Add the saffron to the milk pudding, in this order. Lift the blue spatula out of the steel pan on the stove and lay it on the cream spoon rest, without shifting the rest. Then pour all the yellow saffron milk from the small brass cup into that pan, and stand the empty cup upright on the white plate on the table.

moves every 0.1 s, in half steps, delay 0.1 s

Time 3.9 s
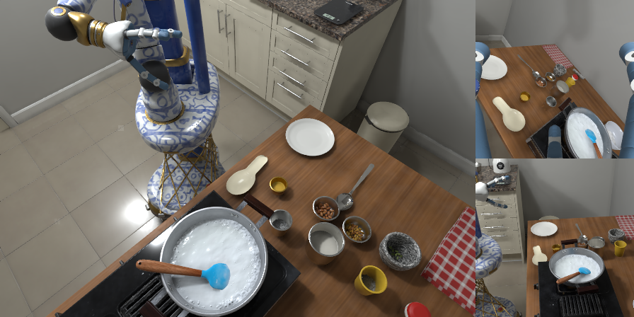C555 R457608407596522485486498401142t500418647i571541647m429541647e410595496

hold
R497504492t500506500i495497500m505497500
R491510481t500512500i490494500m510494500
R483518464498500502500t500511500i490494500m510494500
R475526447497498505500t500509499i491495499m509495499
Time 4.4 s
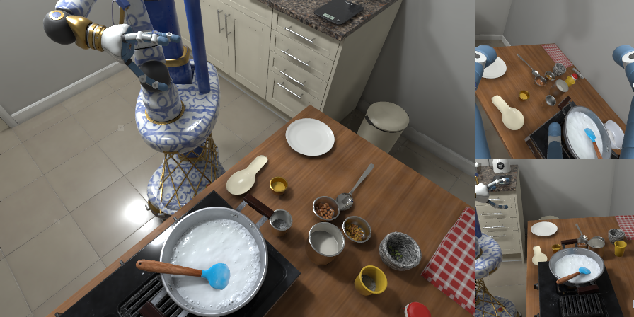C555 R456609404596523486486498401130t500427647i563536647m437536647e411594493

R469534434495496507500t500506500i491495500m509495500
R463540422491496511500t500505500i490495500m510495500
R462542416488494514500t500506500i490494500m510494500
R462544414488494514500t500507500i490494500m510494500
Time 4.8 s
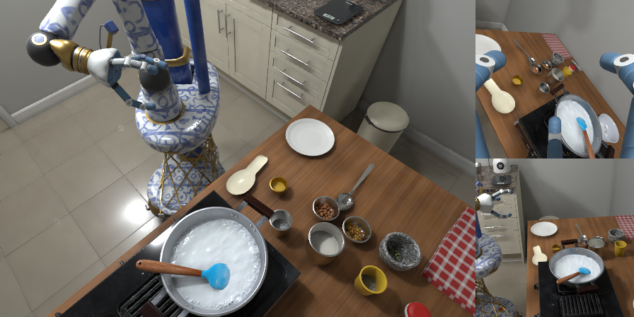C555 R448617389595528487489491401107t500435647i552530647m448530647e414588476

R464544414488494516500t500508500i490494500m510494500
R464544416488494516500t500508500i490494500m510494500
R464546416488494514500t500508500i490494500m510494500
R464546416486494514500t500508500i491495500m509495500
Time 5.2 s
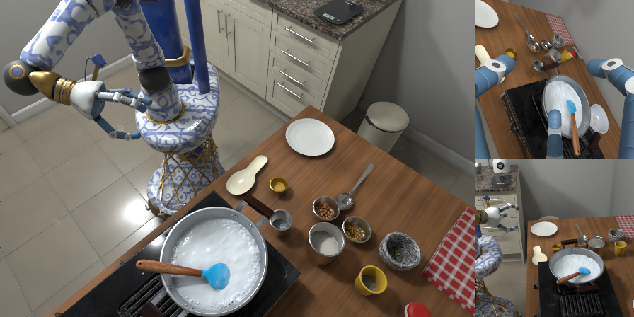C555 R440627370592538490496482402082t500445647i540523647m460523647e421588449

R464546414486494514500t500508500i496497500m504497500
R466546416488494514500t500511500i496498500m504498500
R468548416488494514500t500508500i499499500m501499500e485540417
R468548416486496514500t500506499i489494497m511494497e470540431
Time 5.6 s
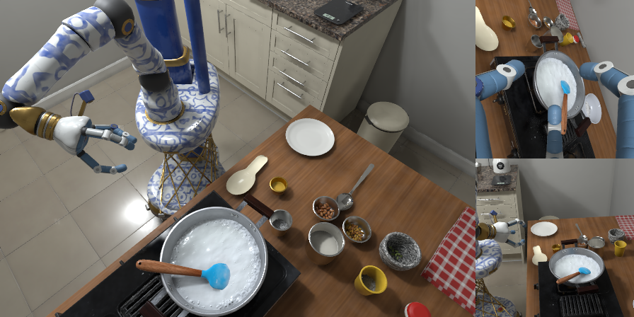C555 R432638351588547491505472404064t500457647i533519647m467519647e423595425

R468548416486496514500t500502500i499500500m501500500e471546433
R470548415488496514500t500504499i496498499m504498499
R472548415488496514500t500503500i504502501m496502501
R472548417487496512500
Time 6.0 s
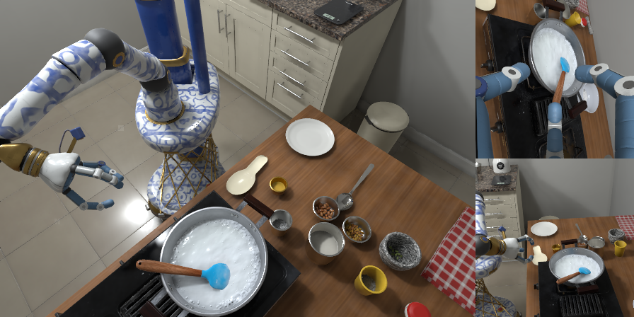C555 R426649333583555491513465407054t500462646i529517646m471517646e417606409

R475544423489498510500
R478540430493500505500
R482530446
R487520461498502500500
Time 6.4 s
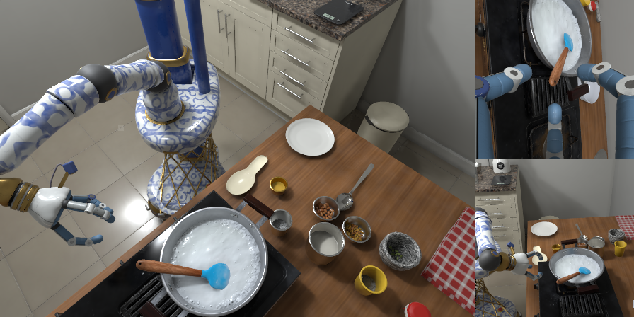C555 R421658317580560490518460410057t500463646i532518647m468518647e410622395

R493510479
hold
R500498498
hold
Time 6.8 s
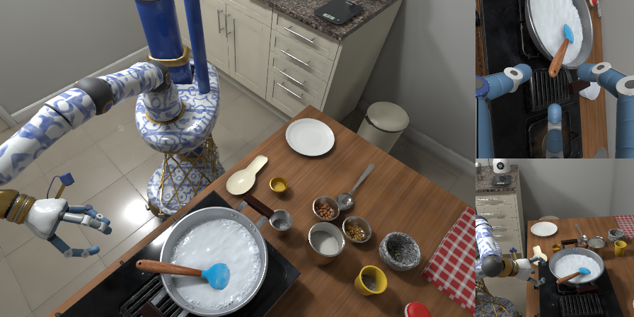C555 R419661313579560489518460410057t500463646i532518647m468518647e406629391

hold
R504504497
R509516491
R516532484
R523546477500502500500
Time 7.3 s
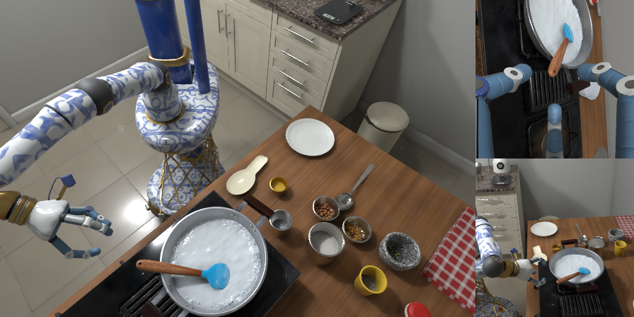C555 R420662312579560489518460410057t500463646i532518647m468518647e406629391

R532558471
R542566468500502500500i499500500m501500500
R548562469
R549550477t500506499i492495498m508495498e535520487
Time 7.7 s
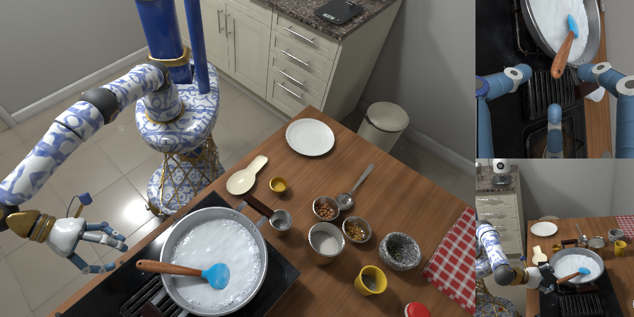C555 R427674306579560488517460410057t500463646i532518647m468518647e409635387

R544534486t500502500i498499500m502499500
R537522493t500504500i494497499m506497499
R530514496t500511497i486492495m514492495
R526510496t500502500i497498500m503498500
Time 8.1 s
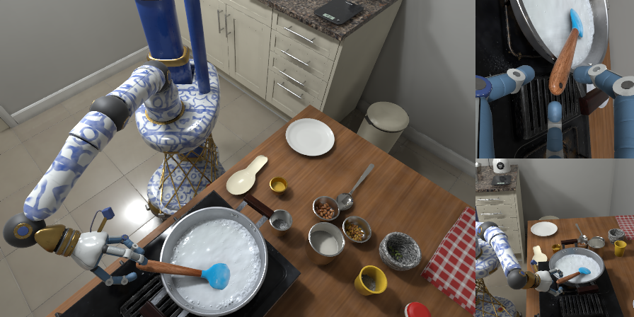C555 R437683302579560488516460410049t500466646i527516646m473516646e415638385

R516508498t500497501i505503502m495503502
hold
hold
R500498502i500500501m500500501
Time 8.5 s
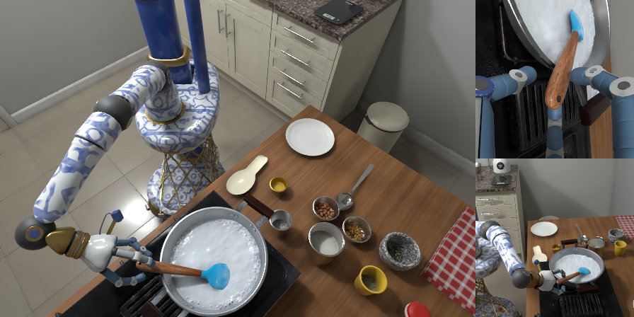C555 R441685301579560488516460410046t500468646i526515646m474515646e418638385

Rt500504500i496497500m504497500
Ri495497500m505497500
Rt500504500i495497499m505497499
Rt500504500i495497500m505497500
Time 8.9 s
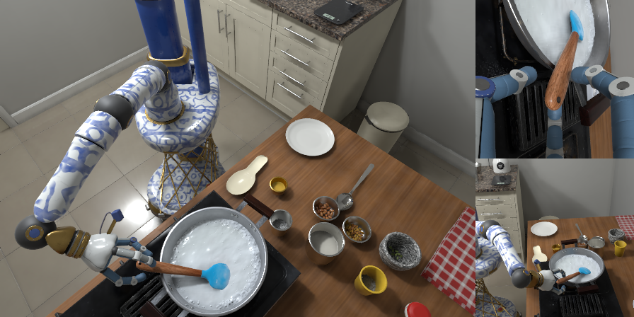C555 R441685302579560488516460410042t500470646i524514647m476514647e418638385

Rt500504500i495497500m505497500
Rt500504500
Rt500504500i495497500m505497500
Rt500504500i495497500m505497500
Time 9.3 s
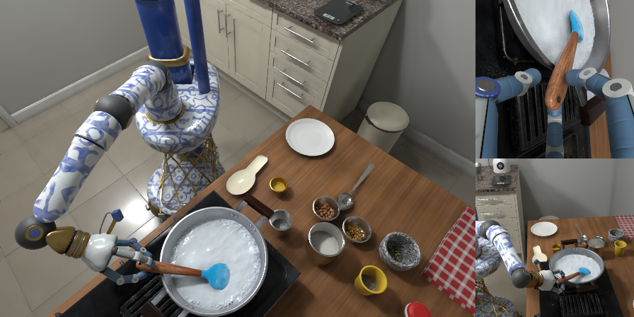C555 R441685302579560488516460410030t500475646i519511647m481511647e418638385

Rt500504500i495497500m505497500
Rt500504501i499500500m505497500
Rt500504500m505497499
Rt500505500m501500499
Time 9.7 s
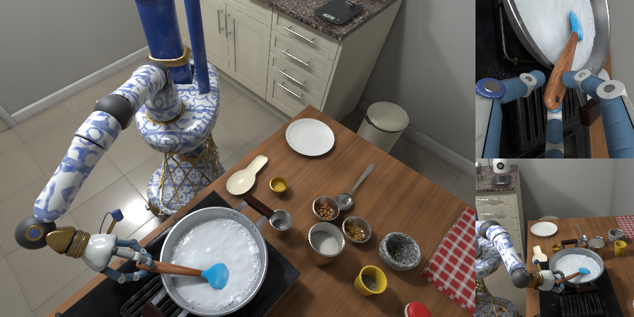C555 R441685302579560488516460410021t500480647i516509647m486508647e418638385

Rt500506499i500500499
Rt500505500
Rt500504498i492495496m508496496
Rt500510494i482489490m518489490
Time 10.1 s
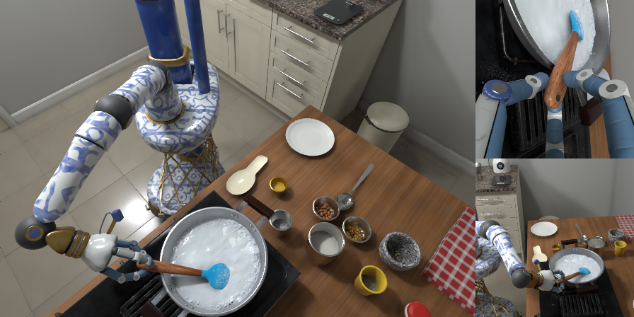C555 R441685302579560488516460410018t500485647i517510647m486508647e418638385

Rt500517489i473484482m526485482
Rt500518489i474486482m525486482
Ri474487483m524489484
Ri476486484m522494486
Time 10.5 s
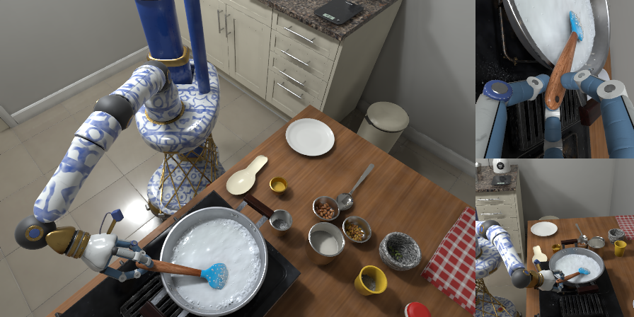C555 R441685302579559488516460410009t500488645i514508645m491501644e418638385

Rt500516491i476485484
Rm522496486
hold
R500494500i477483484m523497486
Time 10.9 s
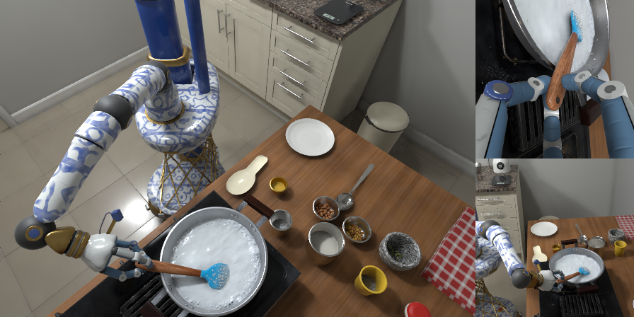C555 R441685302580559488516460410008t500489644i513509645m491500644e418638385

R500484500
R500472502
R499458504500502500500t500514492m523498487
R499444506499504496500
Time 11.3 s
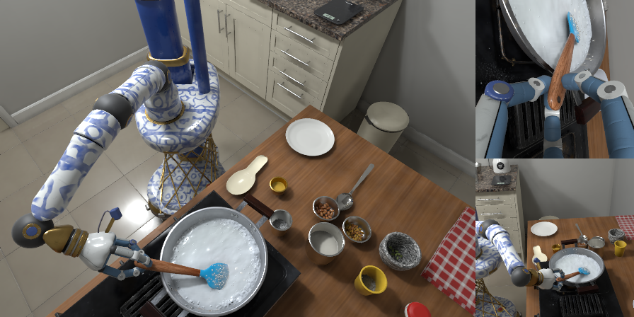C555 R441681302580559488516460410007t500489644i513509645m492501644e417636385

R498430512499506492500i476482483m522499487
R498420518496508488500i474481480
R497414523496510486500t500512493i472482479m520499488
R497420525498508488500t500512492i472486481m518490486e507450533
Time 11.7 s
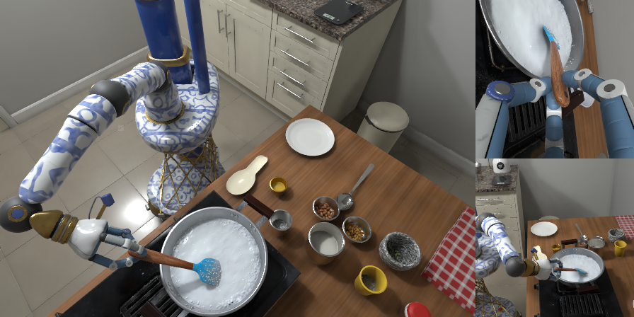C555 R440667304582554483509458410005t500492643i516507647m495502643e417627390

R497432523499506490500e508460529
R498446518499504492500e504470526
R498462514499502496500
R499478508
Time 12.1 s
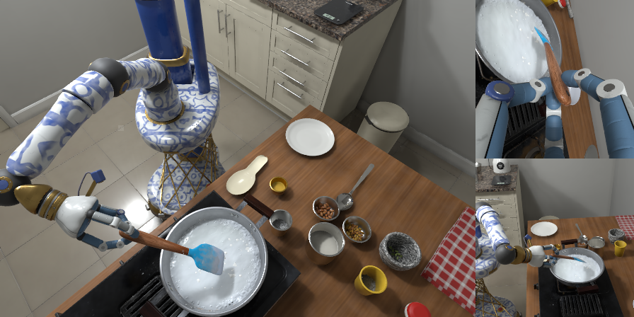C555 R440651309585548478501456410005t500491643i516507647m495501642e419618397

R501490504500500498500
hold
hold
hold
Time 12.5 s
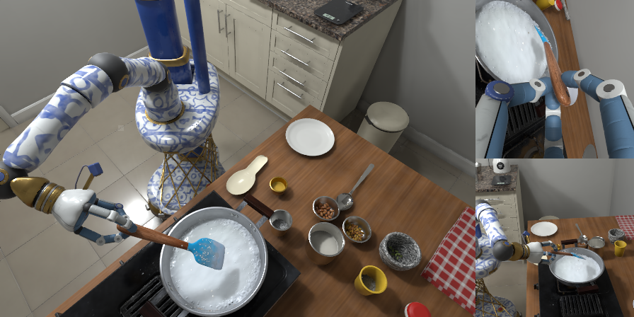C555 R440648310585547477500456410005t500491643i515507647m494501642e418616398

hold
hold
hold
hold
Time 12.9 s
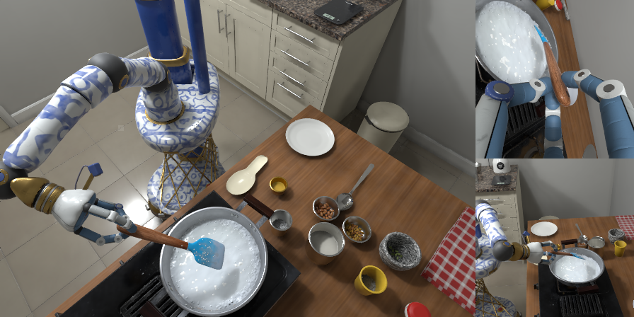C555 R440648310585547477500456410005t500491643i515508647m494500642e418616398

hold
hold
Rt500512493
Ri474485482
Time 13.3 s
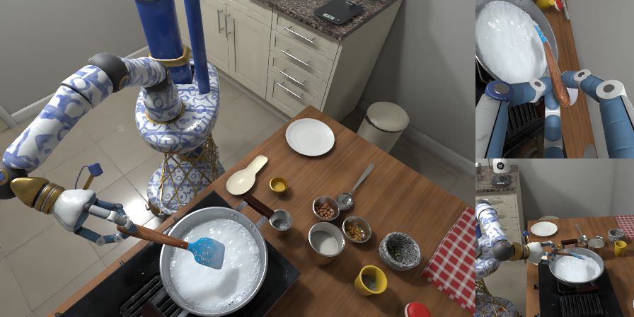C555 R440648310585547477500456410005t500491643i515508647m494500642e418616398

hold
hold
hold
hold
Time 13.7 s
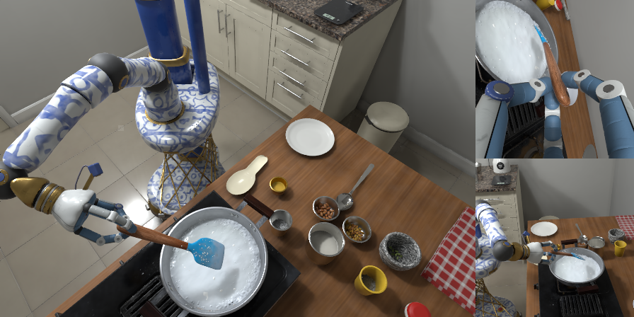C555 R440648310585547477500456410005t500491643i515508647m494500642e418616398

hold
hold
hold
hold
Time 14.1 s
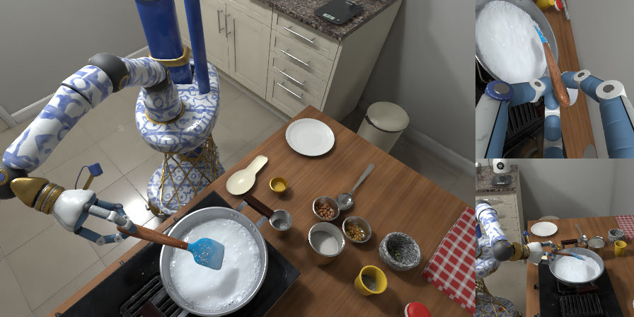C555 R440648310585547477500456410005t500491643i514508647m494500642e418616398

hold
hold
hold
hold
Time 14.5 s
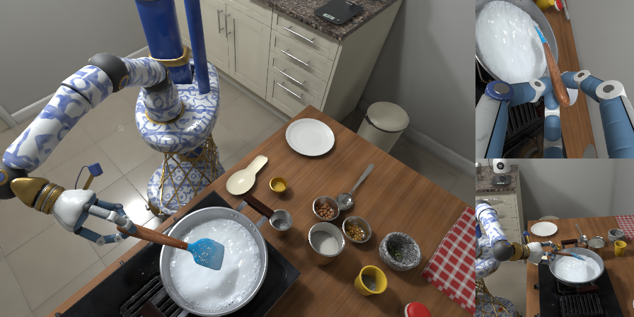C555 R440648310585547477500456410005t500491643i514508647m494500642e418616398

Ri475484482m519493487
hold
hold
hold
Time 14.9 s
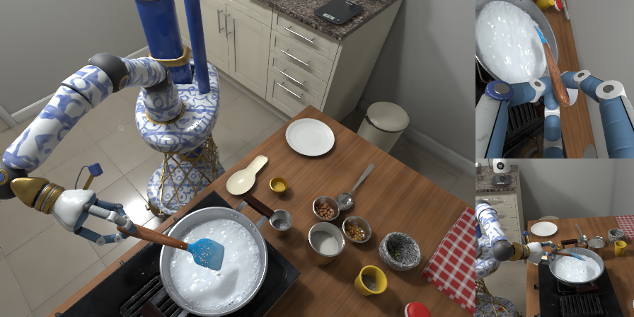C555 R440648310585547477500456410005t500491643i514508647m494500642e418616398

hold
hold
hold
hold
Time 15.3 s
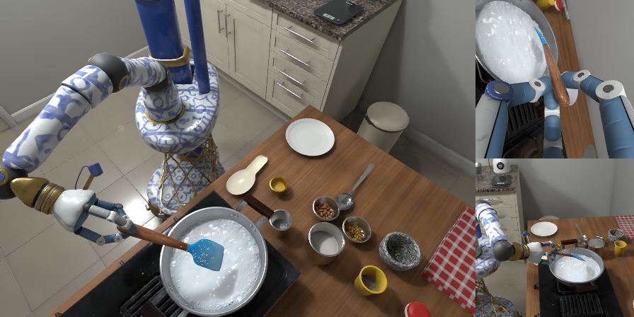C555 R440648310585547477500456410005t500491643i514508647m494500642e418616398

hold
hold
hold
hold
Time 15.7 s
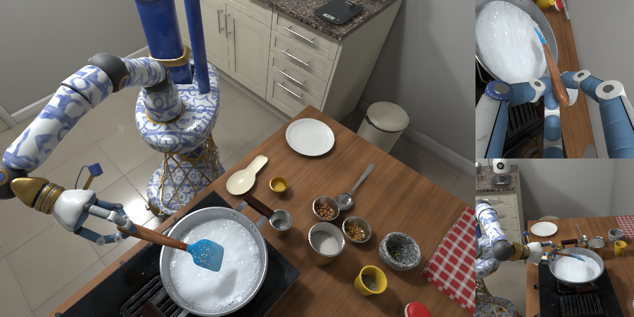C555 R440648310585547477500456410005t500491643i514508647m494500642e418616398

hold
hold
hold
hold
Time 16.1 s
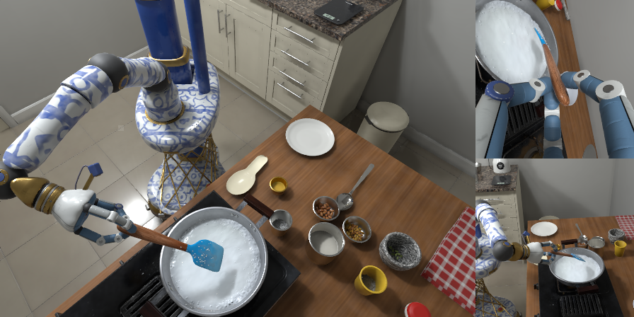C555 R440648310585547477500456410005t500491643i514508647m494499642e418616398

hold
hold
Re479492509
Re462488515
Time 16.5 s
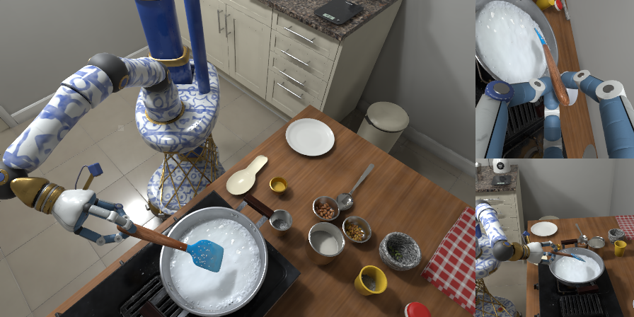C555 R440648310585547477500456410005t500491643i514508647m494499642e418616398

R496496501e458490516
Re458494514
Re458496514
Re459500514
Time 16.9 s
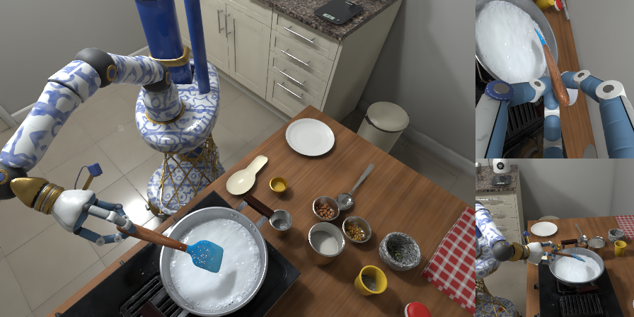C555 R440649310585547478501456410005t500491643i514508647m494499642e410614401

Re459502512
R498498500500500498500e459506512
Re457510510
Re457512510
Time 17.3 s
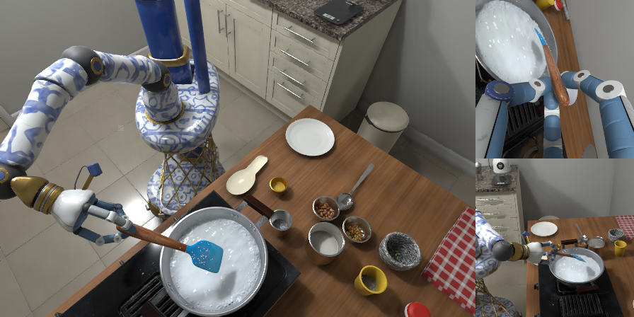C555 R440649310585547477501456410005t500491643i514508647m494499642e401615404

Re459514508
Re460518505
R500498500e459522508
Re458526504
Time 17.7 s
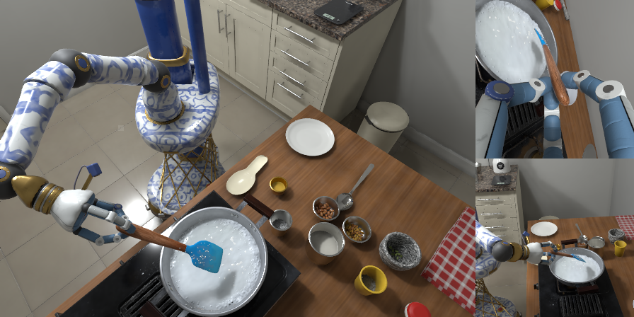C555 R440649310585547478501456410005t500491643i514508647m494499642e392618405

R498496502e460526503
Re462530501
Re464534499
Re467536496
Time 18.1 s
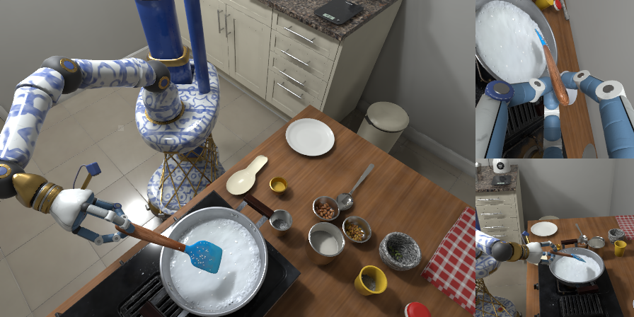C555 R440648310585547478501456410005t500491643i514508647m494499642e383624405

R510500499500504498500e478522501
R526500496500510498500e491500507
R548500493500516498500
R565500491499522496500
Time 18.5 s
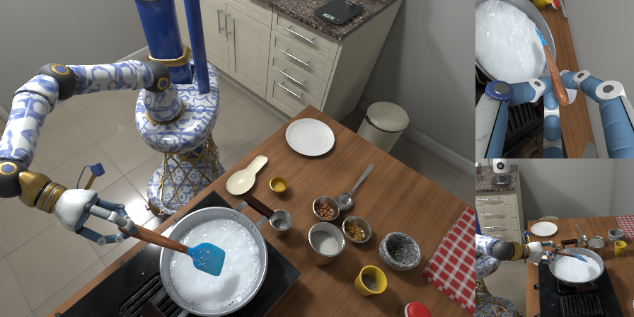C555 R442649310585547475497456410005t500491643i514508646m494499642e378628406

R578504491499528496500
R586504492497534496500
R582504497497536496500
R577504500497536496500
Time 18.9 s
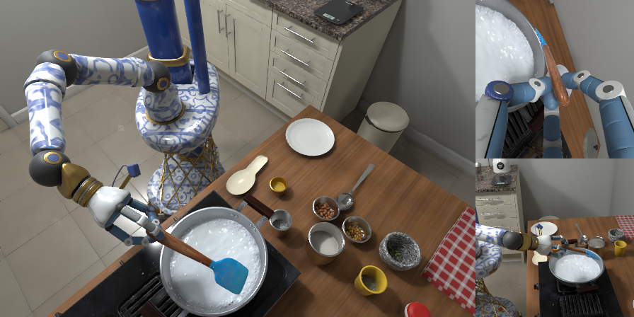C555 R458649307579544458478455413005t500491643i514508646m494499642e381620410

R567504503497538496500
R558506508498538498500
R550506513500538498500
R543506516500538498500
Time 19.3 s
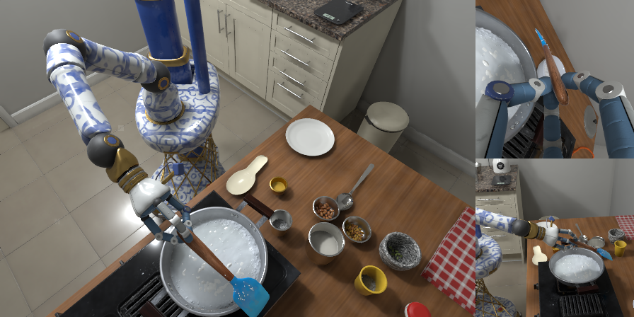C555 R473650307565542437455454423006t500491643i514508647m493499642e391609416

R537504519498536500500
R532504524498536500500
R526504529498538500500
R520502532498538500500
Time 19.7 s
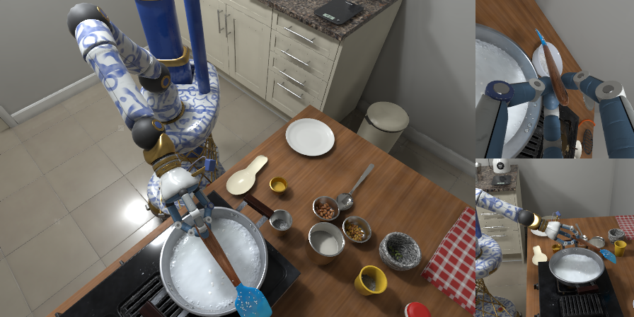C555 R481652311547540421435455439006t500491643i514508646m493499642e411597424

R515496536498538500500
R510496541500538500500
R511498547500538502500
R511502551500538502500
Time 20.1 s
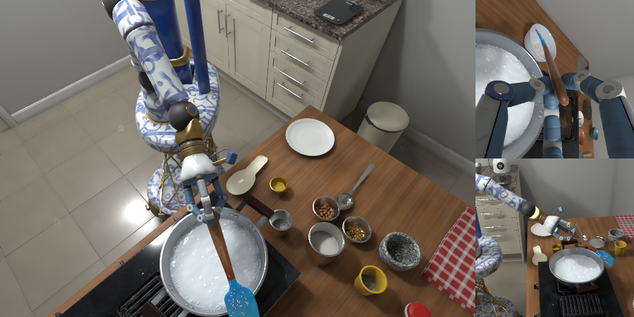C555 R484651318524538411420455460005t500491643i513508646m493499642e430591435

R512502557502538502500
R515500563502538502500
R519498568502538502500
R524496573504538499500
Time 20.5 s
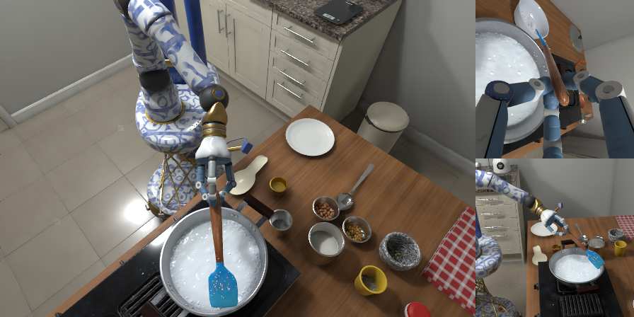C555 R485651331498539408413454483005t500491643i513508646m493499642e435591439

R528496583504538499500
R533494590504536501500
R539494596506534499500
R543492595506532499500
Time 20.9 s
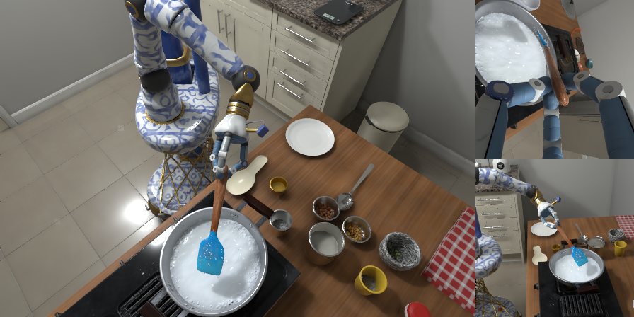C555 R490650349473541413411455506006t500490643i513509646m493499642e442592439

R545492595504530499500
R547494594504528499500
R549494594504524499500
R549494592504522499500
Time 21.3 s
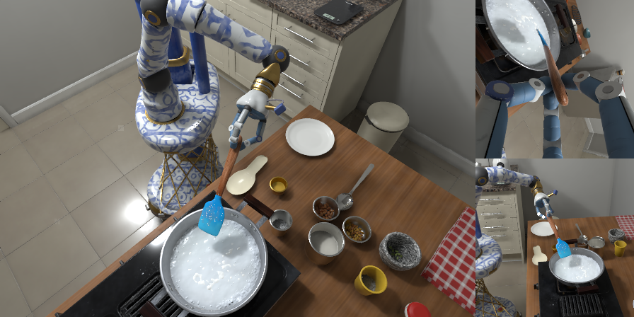C555 R499648370455544422414456524006t500490643i513509646m493499642e452596437

R549496592506522497500e562526508
R549502592506520497500e566526525
R549512592504518499500e568526539
R549522592502516498500e567528545
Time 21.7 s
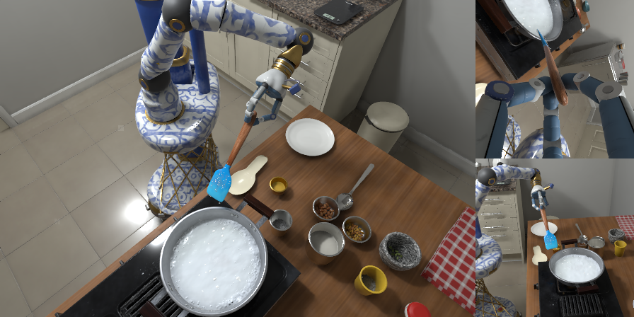C555 R508647390445548432418456536006t500490643i513509646m493499642e464601439

R544534587502516498500i477483482e561530548
R539546581504514497500e558534553
R536560574504512497500e553536545
R531574564502508498500
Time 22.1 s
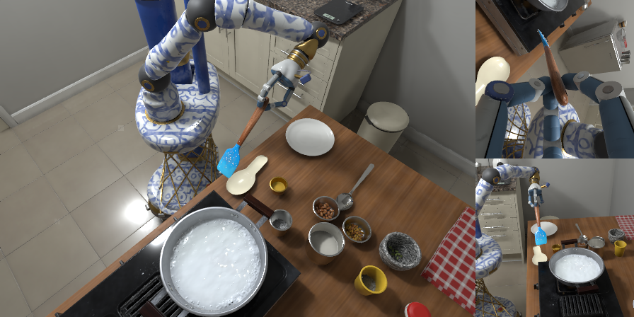C555 R518655410438550440422457545005t500490643i513509646m493498642e478607450

R522586545502506498500
R512594529
R506592515502502500500
R501582506
